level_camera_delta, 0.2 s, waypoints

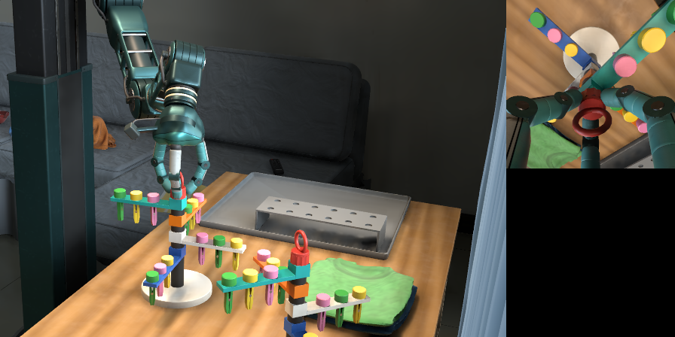R -118 481 1292, 1 100 -1, 5 0 100, 23, tips 0 -19 152, 18 10 152, -17 10 152. Base. Camera 702, 1 32 95, 100 -5 0

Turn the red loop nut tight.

R500503500500564500486t500513494i482490490m518490490 B500500500
